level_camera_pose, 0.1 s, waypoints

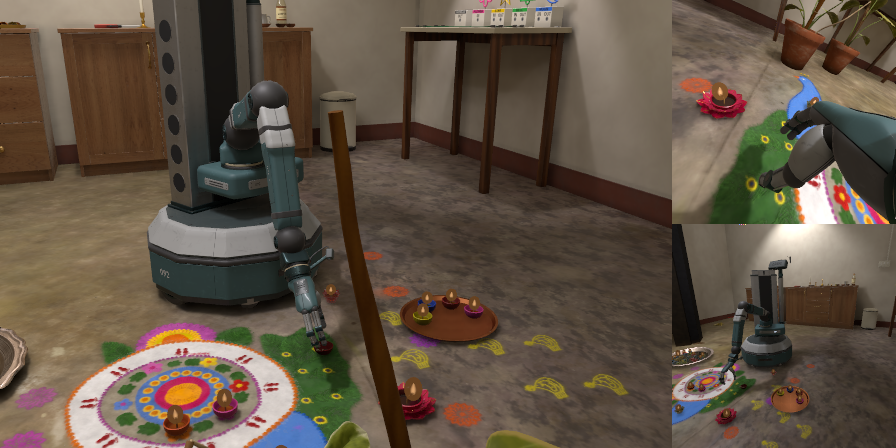R -36 694 1233, 33 94 -1, -3 0 -100, 68, tips 15 5 124, 21 88 125, 4 89 125. Base. Camera 815, 0 32 95, 100 0 0
R491673558533594499497500400068t500500500i500500500m500500500 B500500500

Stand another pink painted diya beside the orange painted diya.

R505673568529596504513500401068m500500499
